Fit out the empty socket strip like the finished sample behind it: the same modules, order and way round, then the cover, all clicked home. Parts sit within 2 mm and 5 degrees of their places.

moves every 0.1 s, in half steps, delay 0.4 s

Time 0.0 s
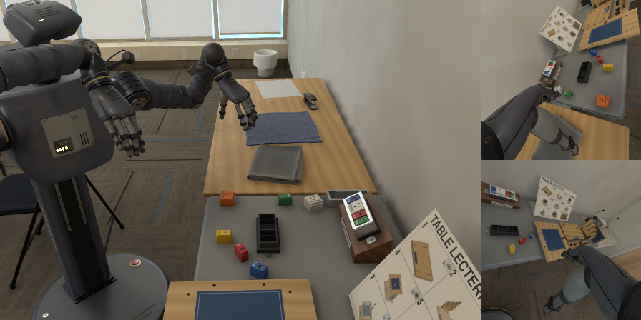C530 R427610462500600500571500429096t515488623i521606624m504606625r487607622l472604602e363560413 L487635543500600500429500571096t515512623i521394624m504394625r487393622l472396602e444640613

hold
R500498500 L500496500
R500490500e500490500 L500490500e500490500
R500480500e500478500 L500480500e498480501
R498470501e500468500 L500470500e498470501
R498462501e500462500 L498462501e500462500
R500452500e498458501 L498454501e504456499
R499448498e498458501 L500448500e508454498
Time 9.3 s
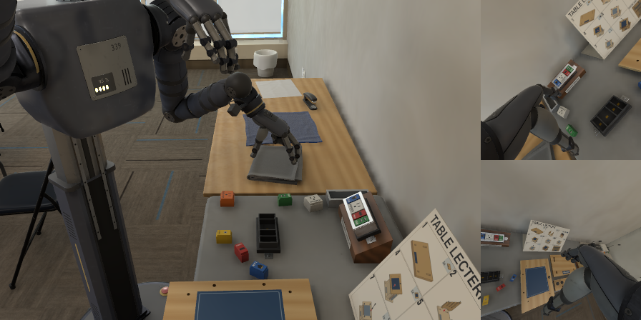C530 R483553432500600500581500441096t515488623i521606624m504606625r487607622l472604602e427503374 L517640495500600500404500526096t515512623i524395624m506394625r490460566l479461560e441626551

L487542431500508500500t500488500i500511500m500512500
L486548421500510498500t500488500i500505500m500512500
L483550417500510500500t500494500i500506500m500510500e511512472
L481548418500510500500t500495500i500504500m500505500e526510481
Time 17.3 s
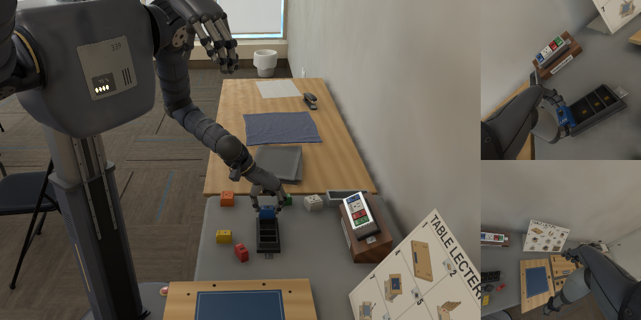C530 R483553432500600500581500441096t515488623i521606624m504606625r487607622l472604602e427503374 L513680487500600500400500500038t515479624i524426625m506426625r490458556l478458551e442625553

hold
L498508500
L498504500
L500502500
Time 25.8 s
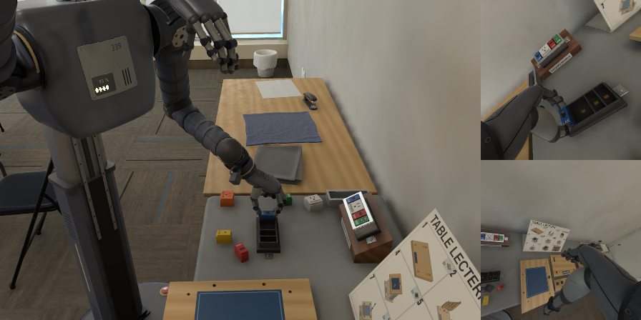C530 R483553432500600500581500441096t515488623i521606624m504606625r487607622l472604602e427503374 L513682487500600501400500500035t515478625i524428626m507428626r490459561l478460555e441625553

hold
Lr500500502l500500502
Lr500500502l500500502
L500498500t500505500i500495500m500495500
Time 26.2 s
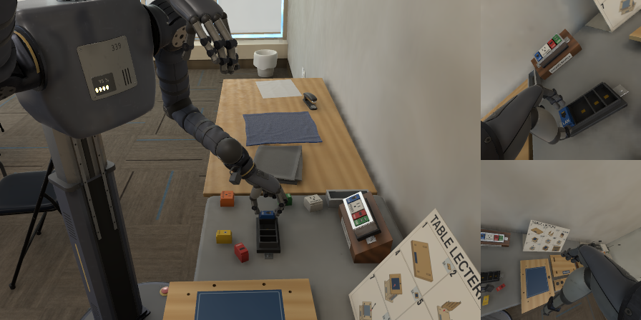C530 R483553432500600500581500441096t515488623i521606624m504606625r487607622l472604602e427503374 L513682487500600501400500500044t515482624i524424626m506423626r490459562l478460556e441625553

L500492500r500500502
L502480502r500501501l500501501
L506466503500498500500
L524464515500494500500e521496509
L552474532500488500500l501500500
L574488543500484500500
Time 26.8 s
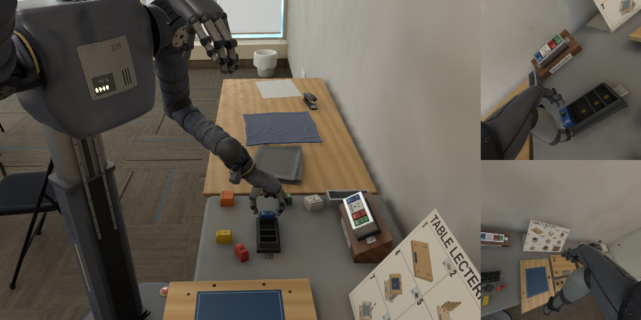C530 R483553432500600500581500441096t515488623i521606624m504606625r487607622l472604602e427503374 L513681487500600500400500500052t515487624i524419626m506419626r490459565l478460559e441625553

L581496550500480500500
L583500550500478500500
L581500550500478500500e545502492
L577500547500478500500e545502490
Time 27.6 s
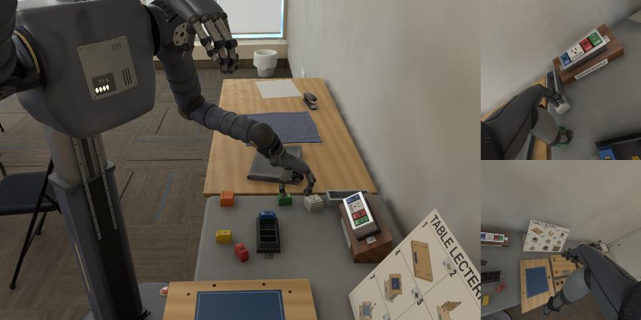C530 R483553432500600500581500441096t515488623i521606624m504606625r487607622l472604602e427503374 L537674501500600500402500479056t515488624i524418625m506418626r490460566l479461559e454625553

L509518505
L502512502
hold
L498502500
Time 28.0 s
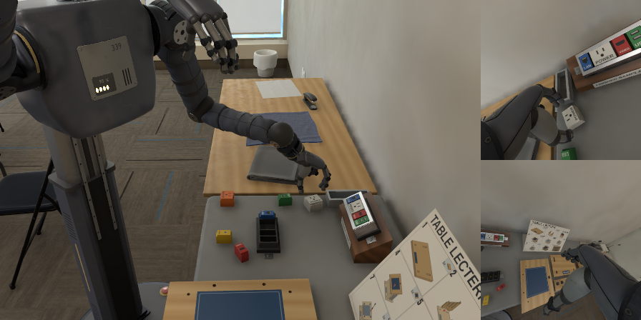C530 R483553433500600500581500441096t515488623i521606624m504606625r487607622l472604602e427503374 L549677508500600501406500466056t515488624i524418625m506418626r490460566l479461559e461626549

hold
hold
L500500500
hold
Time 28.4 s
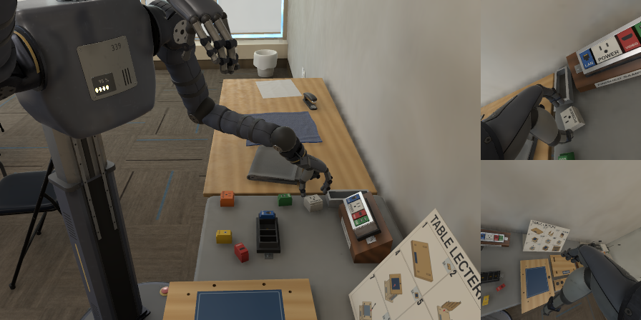C530 R483553433500600500581500441096t515488623i521606624m504606625r487607622l472604602e427503374 L550680509500600500407500464056t515488624i524418625m506418626r490460566l479461559e461627548

hold
L500516500
L500530500
L500532500
L502528502t500496500i500504500m500505500
L500516502t500488500i500512500m500512500
L500504500t500488500i500512500m500512500
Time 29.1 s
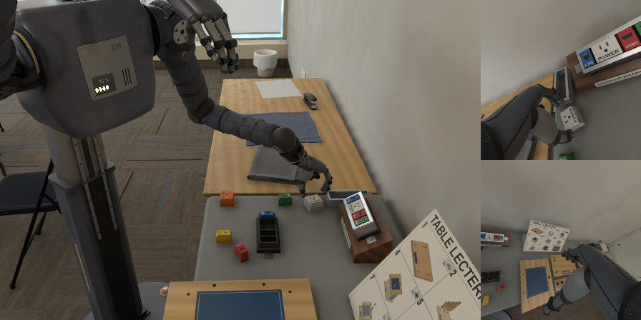C530 R483553433500600500581500441096t515488623i521606624m504606625r487607622l472604602e427503374 L550682509500600500406500465056t515488624i524418625m506418626r490460566l479461559e461627548

Lt500489500i500507500m500507500
Lt501495499i500502499m500502499
Lt502484496i499507498m499507497r500500498l500500498
Lt503474493i498512497m499512495r500500497
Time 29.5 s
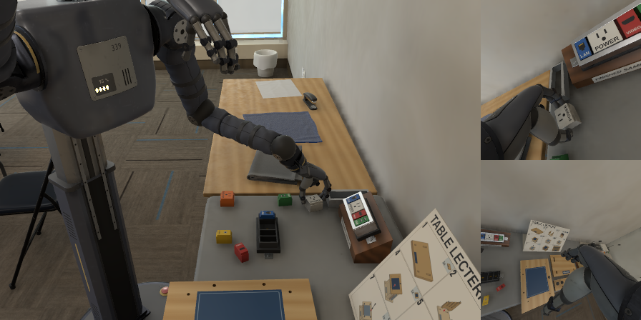C530 R483553432500600500581500441096t515488623i521606624m504606625r487607622l472604602e427503374 L550687509500600500406500465042t515482625i524425626m506425626r490460566l479461559e461628547

Lt503471492i498514497m499514495l501500497
L500498500t502471492i498516496m500515495r500500497
L500482500r500500497l501499498
L500464500l500500498
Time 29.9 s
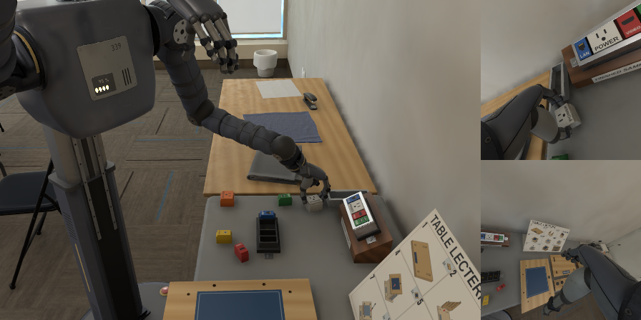C530 R483553432500600500581500441096t515488623i521606624m504606625r487607622l472604602e427503374 L550687509500600500406500465040t515482625i524426625m506426626r490460565l479461559e461628547

L498452500i499515497r500500497l500500498
L498446498500504500500e507488521
L491448493500518500500r500500497l500499498
L482454486500534500500
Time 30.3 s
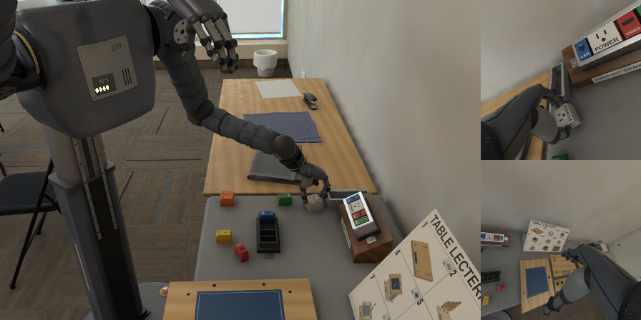C530 R483553432500600500581500441096t515488623i521606624m504606625r487607622l472604602e427503374 L550685509500600500406500465039t515481624i523427625m506427625r491460562l479461556e461628547

L471470476500548500500
L461486467500560500500r499499499l500499498
L457494463500564502500
L457496463500566502500e520446560
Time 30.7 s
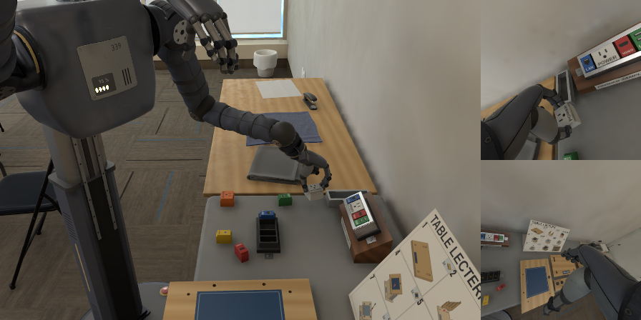C530 R483553432500600500581500441096t515488623i521606624m504606625r487607622l472604602e427503374 L549674508501600500405501470039t515481624i524427625m507427625r491460559l479460553e462625552

L457498463498566500500r500498499e531440556
L459498463498566500500
L459498463498566500500
L457496461500566500500
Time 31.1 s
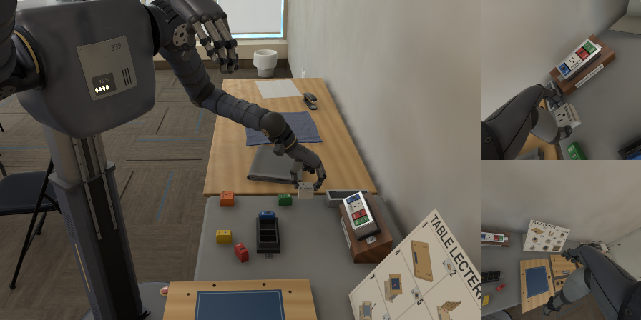C530 R483553433500600500581500441096t515488623i521606624m504606625r487607622l472604602e427503374 L542670502500600501401500512039t515481624i524427625m507427625r490459557l479459551e462617564

L457496461500566500500
L459496461498566502500
L459498463498564502500
L459498465500564500500
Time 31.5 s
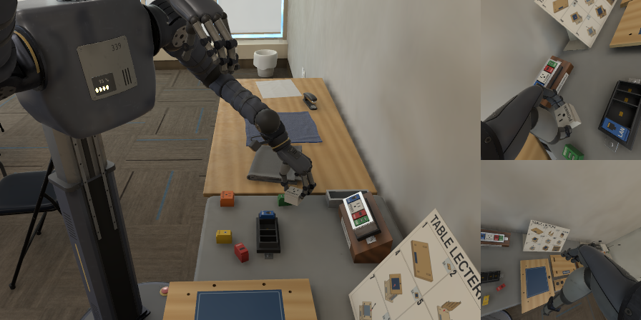C530 R483553433500600500581500441096t515488623i521606624m504606625r487607622l472604602e427503374 L531670493501600501422500563039t515481624i524427625m507427625r490458556l478459551e474600576

L459496465500562500500
L461498465500556502500
L468514470498540502500
L479526478498524500500
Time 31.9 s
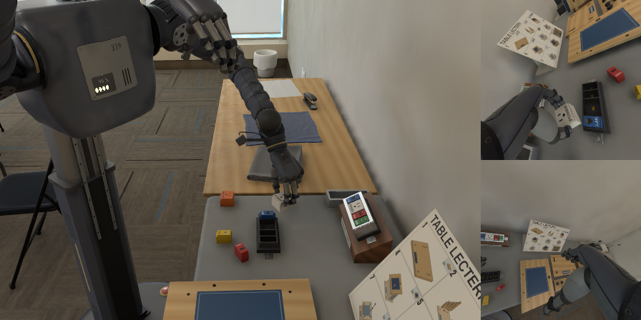C530 R483553432500600500581500441096t515488623i521606624m504606625r487607622l472604602e427503374 L522669486500600500456500590039t515481624i524427625m507427625r490458556l478459551e486591576

L489526489500512500500
L498518496
L500510500
hold
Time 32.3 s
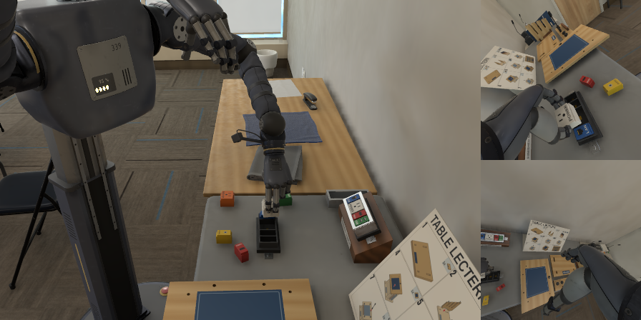C530 R483553432500600500581500441096t515488623i521606624m504606625r487607622l472604602e427503374 L514670479500600501494499600039t515481624i524427625m507427625r490458556l478459551e494589572

hold
hold
hold
L500506500500498500500
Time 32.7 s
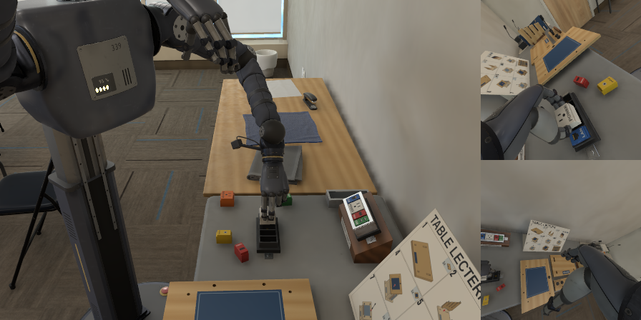C530 R483553433500600500581500441096t515488623i521606624m504606625r487607622l472604602e427503374 L513674477500600501500499600039t515481624i524427625m507427625r490458556l478459551e494592570

L500512500500496500500
L500516500
L500516500
L498516498
L498512498
L500508500
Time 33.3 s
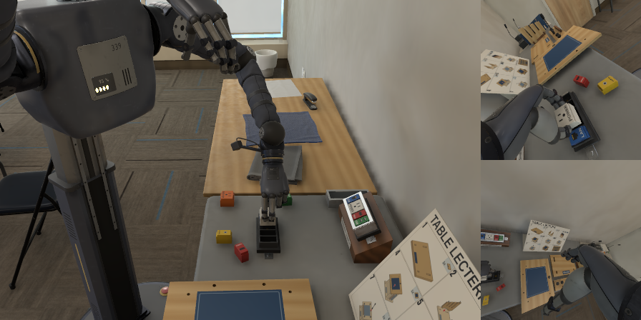C530 R483553432500600500581500441096t515488623i521606624m504606625r487607622l472604602e427503374 L513676477500600501498499600039t515481624i524427625m507427625r490458556l478459551e494593569

L500506502t502478495i499511498m499511497
L500504500t500492499i500504499m500504499
Lt500501500i500499500m500499500
Lt500502500i500498500m500498500
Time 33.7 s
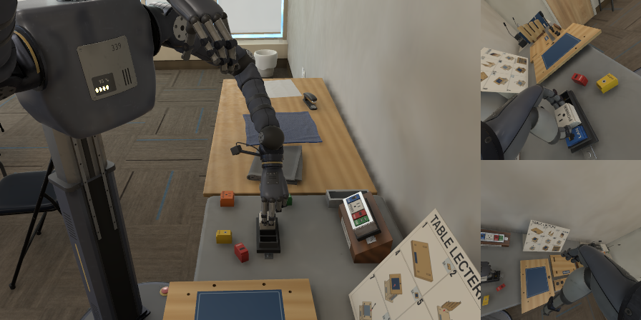C530 R483553432500600500581500441096t515488623i521606624m504606625r487607622l472604602e427503374 L513679477500600501498499600039t515481624i524427625m507427625r490458556l478459551e493595568

Lt500503500i500497500m500497500
Lt500504500i500496500m500496500
Lt500505500i500495500m500495500r500500503l500500503
Lt501503500r500501504l500501503
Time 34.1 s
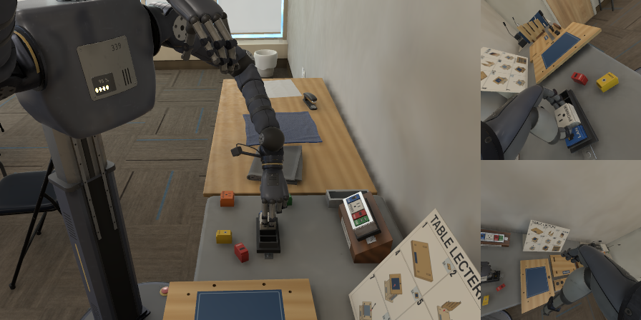C530 R483553432500600500581500441096t515488623i521606624m504606625r487607622l472604602e427503374 L513680477500600501498499600041t514482625i524426625m507426625r490458556l478459551e493596568

Lr500502507l501502506
Lt500499500l500501504
L500496500t500499500r500500504l500500503
L500484500r500500502l500500502
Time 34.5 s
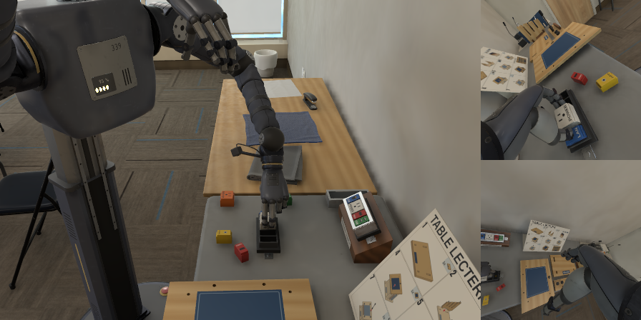C530 R483553433500600500581500441096t515488623i521606624m504606625r487607622l472604602e427503374 L513680477500600501498499600050t514486624i524422625m507422625r490458557l478459551e493596568

L500474500r500500502
L500480502498494500500
L498492502498484500500t500496500i500504500m500504500l500501502e483504510
L498500500500460500500t500488500i500512500m500512500r500500501e447534513
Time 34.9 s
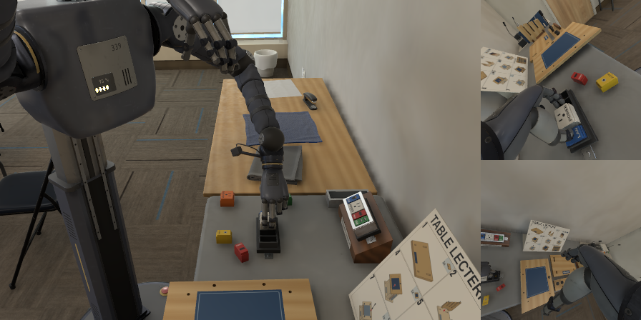C530 R483553432500600500581500441096t515488623i521606624m504606625r487607622l472604602e427503374 L513680477500600501498499600052t515487624i524420625m507420625r490460564l478460557e493595568

L498502498500436500500t500488500i500512500m500512500
L500500498500416500500t500489500i500512500m500512500e368592493
L502498500500404500500t500490500i500506500m500506500
L502500504500396498500t500496500i500506500m500505500
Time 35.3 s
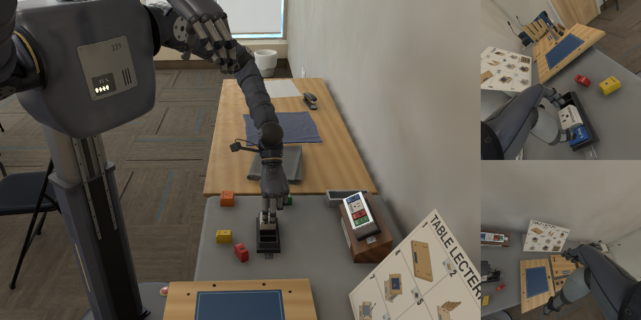C530 R483553432500600500581500441096t515488623i521606624m504606625r487607622l472604602e427503374 L513676477500600500492500600051t515486624i524420625m507420625r490460565l479461559e492594570

L500500502502394498500t500496500m500504500
L500500500502396500500t500497499i499503499m500503499l501499499
L498502498502400502500t501487496i499507498m499507497r500500497l501499498e411556376
L498500498502428500500t500499500i500501500m500501500r499500500l501500500e470528425
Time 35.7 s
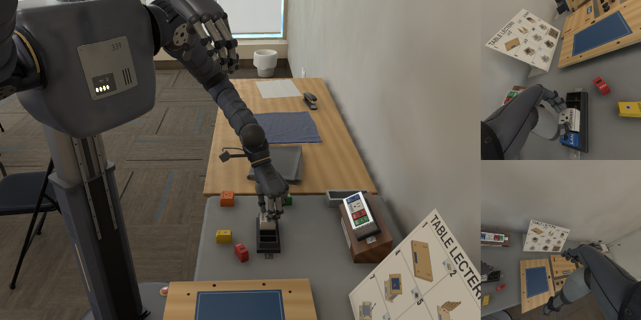C530 R483553433500600500581500441096t515488623i521606624m504606625r487607622l472604602e427503374 L513676477499600499439500579023t515472625i524435626m507434626r490460566l478461560e466612568

L502498498502468498500i500499501l500500501
Lr500500501
hold
hold
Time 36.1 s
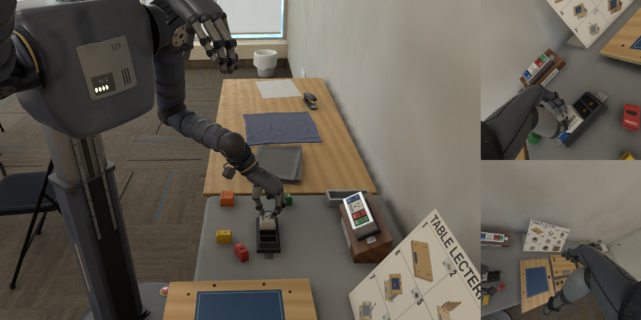C530 R482553432500600500581500441096t515488623i521606624m504606625r487607622l472604602e427503374 L513676478499600499401500513012t515466624i523440625m506439624r490460566l479461559e437629544

hold
hold
L500500498
L500500498
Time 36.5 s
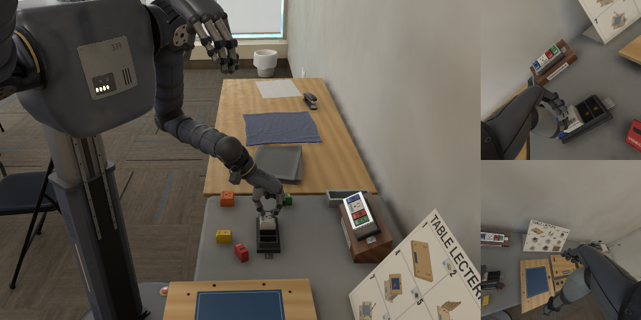C530 R483553433500600500581500441096t515488623i521606624m504606625r487607622l472604602e427503374 L513676478501600500400501499014t515468624i523439626m506439625r490460566l479461560e436630540

hold
hold
hold
L500506500e509500507
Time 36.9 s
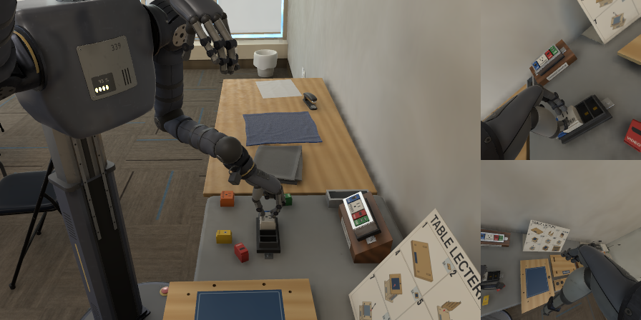C530 R483553432500600500581500441096t515488623i521606624m504606625r487607622l472604602e427503374 L513676477501600500400501499014t515468624i523439626m506439625r490460566l479461560e436630540

L500512500e513498510
L500514500e509498507
L500516502m500499500e502500504
L499522506e501500504
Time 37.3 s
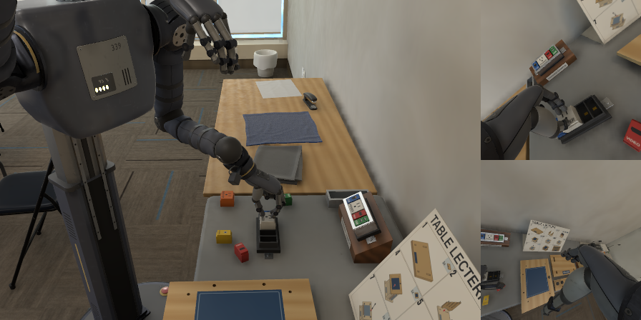C530 R483553432500600500581500441096t515488623i521606624m504606625r487607622l472604602e427503374 L513676477501600500400501499014t515468624i523439626m506439625r490460566l479461560e437630541

L499526508i501499500m500498501
L499524510
L500532512
L499538510t499498500
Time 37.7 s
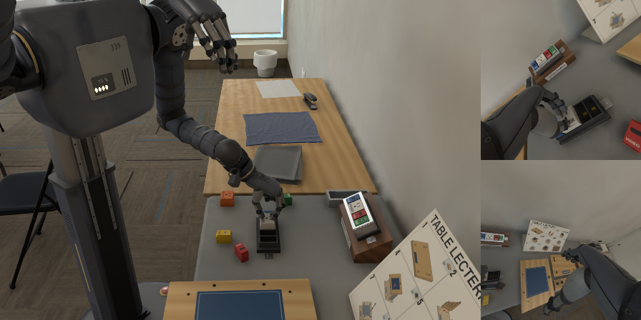C530 R482553432500600500581500441096t515488623i521606624m504606625r487607622l472604602e427503374 L513678477501600499400501500014t515468625i523439626m506439625r490460566l479461560e438630541

L499544510i500497501
Li500496501m500496503
Lt499496499m500495503
Lt499497499i501496501
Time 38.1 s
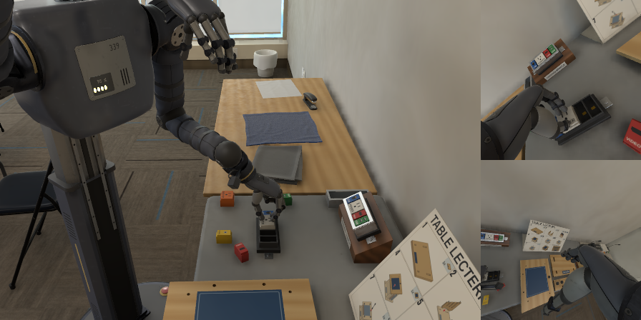C530 R482553432500600500581500441096t515488623i521606624m504606625r487607622l472604602e427503374 L513679477502600498400502500014t515470625i524441625m506441624r490460566l479461560e438630542

Li500501500
L499534508t499503500i500495500m500492501
L499520508t499513500i500485500m499482501
L499508506t499517501i500482500m499478501
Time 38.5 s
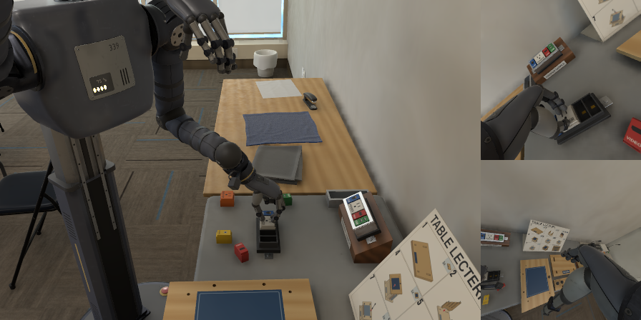C530 R481553433500600500581500441096t515488623i521606624m504606625r487607622l472604602e427503374 L513680477501600498400501500015t515468624i524437625m506438625r490460566l479461560e438630542

L502500502t499521501i500481500m499479501
L501494496t500509501i500494500m500487501
L497492494t501501500i500502500m501503500
L498496496t501497500i500505500m501508499
Li500504500m501507500
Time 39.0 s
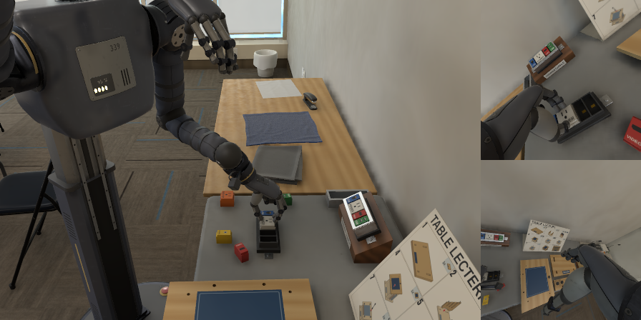C530 R482553432500600500581500441096t515488623i521606624m504606625r487607622l472604602e427503374 L513681478500600499400500500034t515476624i524426625m506428625r490460566l479461560e438630542

L502502500t500498500
L502506500m500501500
L500508500
L498512500
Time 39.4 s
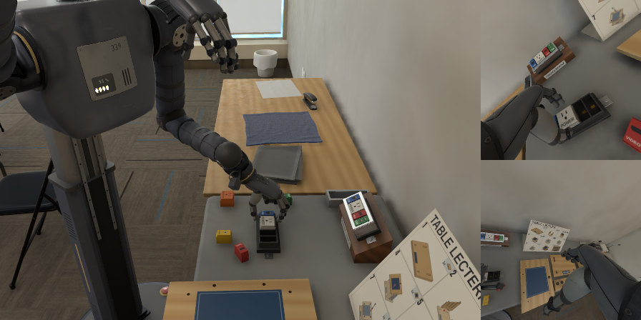C530 R482553432500600500581500441096t515488623i521606624m504606625r487607622l472604602e427503374 L513680477501600500400501499048t515484624i524422625m506420626r490460566l479461560e438630541

L498514500
hold
hold
hold
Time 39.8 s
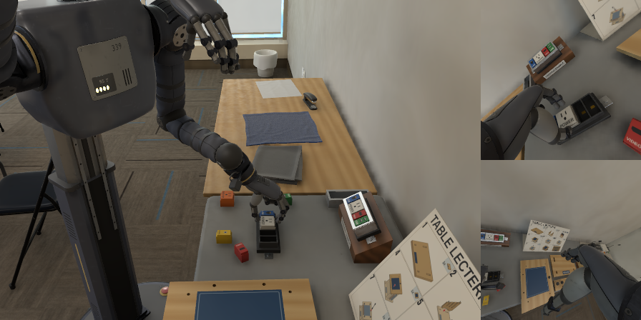C530 R483553433500600500581500441096t515488623i521606624m504606625r487607622l472604602e427503374 L513681477500600500400500500044t515483624i524424625m506423625r490460566l479461560e438630541

Lt500495500i500504500m500505500
hold
Li500504500m500505500
Lt500497499i500501500m500502499
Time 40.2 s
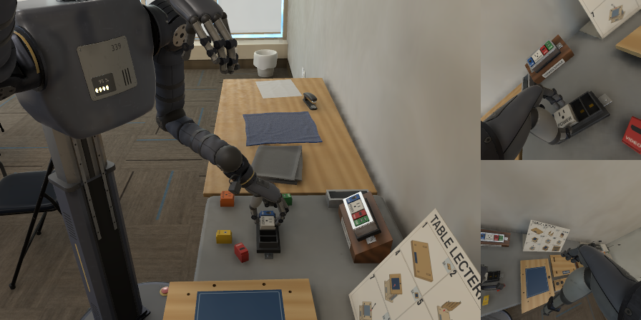C530 R483553432500600500581500441096t515488623i521606624m504606625r487607622l472604602e427503374 L513683477500600500400500500044t515483624i524424625m506423625r490460566l479461560e437630541

Lt500494499i500502500m500503499r500500499l500500498
Lt500492499i500503500m500504499r500500498
L500500500r500500497l500500497
L500496500t501492498i499504499m500504499
L500494500t501490498i499505499m500505499r500499498
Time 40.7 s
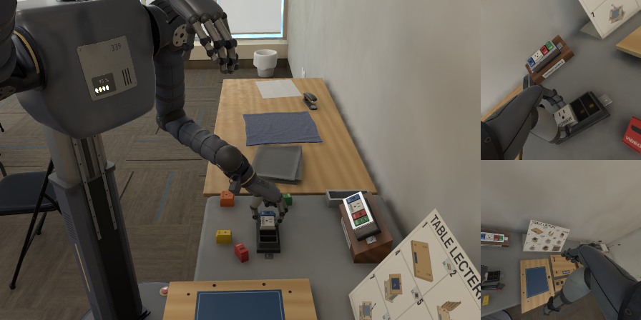C530 R483553432500600500581500441096t515488623i521606624m504606625r487607622l472604602e427503374 L513682477501600500400501500036t515479624i524427625m506428625r490460565l479461559e437630541

Lt501489498i499506499m500506499r500499498l500499499
Lt501488498m500507499l500499498
L500496500t501487498i500506499m499507498r500500498
Lt501486497i500507499m499508498
Lt501485496i499508498m499509497r500499498l501500499
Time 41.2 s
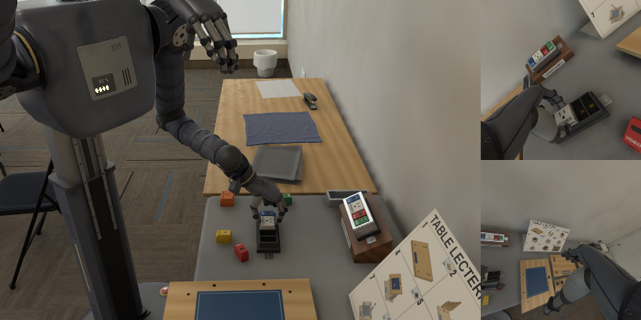C530 R483553432500600500581500441096t515488623i521606624m504606625r487607622l472604602e427503374 L513682477500600500400500500034t515477624i523428625m507428625r490459563l478461557e437630541

Lt501489498i499506499m500507498l501500498
Lt500499500i499500500m500501500r500500499l500500499
Lt500504501i501496501m500497501r500501501l499500501
Lt500506501i501494501m500496501
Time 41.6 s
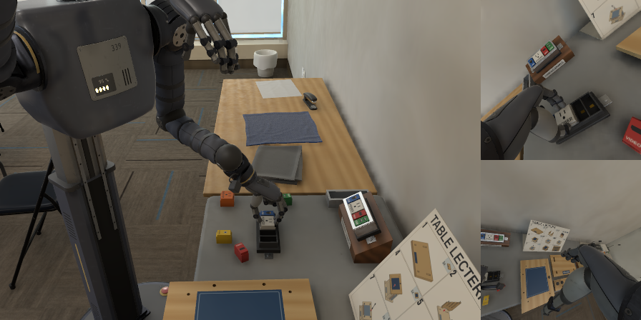C530 R483553432500600500581500441096t515488623i521606624m504606625r487607622l472604602e427503374 L513681477501600500400501500032t515476624i524429625m506429625r490459561l478460555e437630541

Lt500508501i501492501m500494501l500500501
Lt500509501i500493500m500494500
Lt500512501i500494500m500494500r500500502l501500501
Lt500513501l500500502
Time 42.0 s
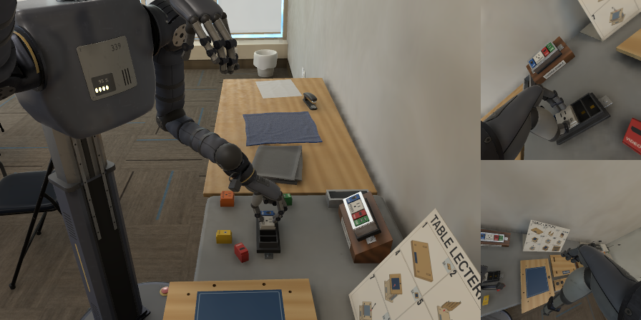C530 R482553432500600500581500441096t515488623i521606624m504606625r487607622l472604602e427503374 L513681477501600499400501500025t515472624i523433625m506431625r490459560l478460554e437630541

Lt500510500r500500503
Lt500502500l500500502
Lt500498500r500500502
L500498500t500502500i500495500m500495500r500501503l501501503
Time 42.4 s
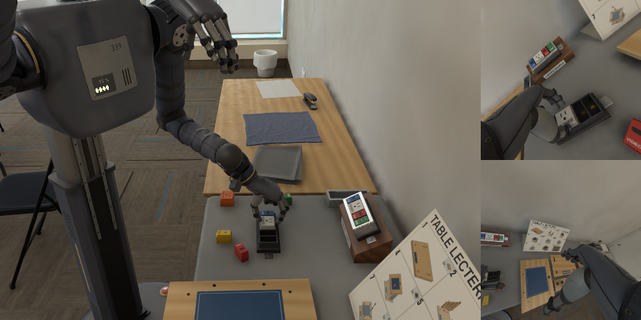C530 R483553432500600500581500441096t515488623i521606624m504606625r487607622l472604602e427503374 L513681477501600500400501500044t515483625i524423625m506423626r490459562l478460556e437630541

L500492500r500500502l501500501
L498482498r500500501l501500501
L495468495500504500500t500502500l500501501
L488466483500518500500l500501501e514494516
L476474469500534500500e524490529
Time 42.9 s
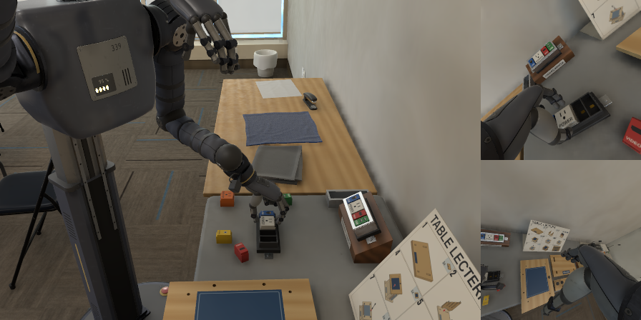C530 R483553432500600500581500441096t515488623i521606624m504606625r487607622l472604602e427503374 L513681477501600500400501500048t515485624i524422625m506422626r490459565l478460558e437630541

L468486458500548500500
L464494452500560500500
L463500450500568500500
L463502450500570500500
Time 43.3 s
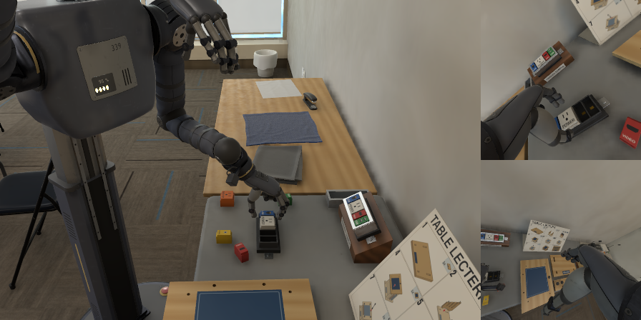C530 R483553432500600500581500441096t515488623i521606624m504606625r487607622l472604602e427503374 L511676475501600500400501505055t515489624i524418625m506418626r490460566l479461560e439630543

L463504450500566502500
L463504450498564502500
L468510458498556500500
L478522469498540500500
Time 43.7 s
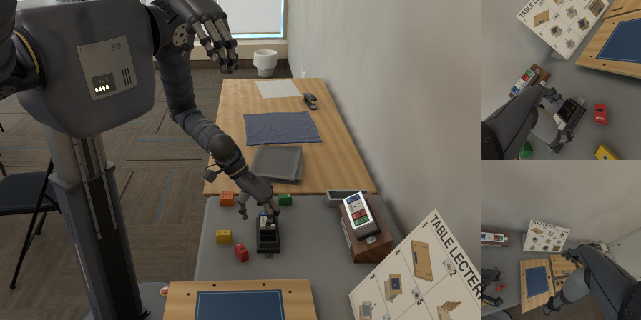C530 R483553432500600500581500441096t515488623i521606624m504606625r487607622l472604602e427503374 L504674465501600500412501547056t515489624i524418625m506418626r490460566l479461560e448627550

L488526481498522500500
L495520491
L498512496500502502500
hold
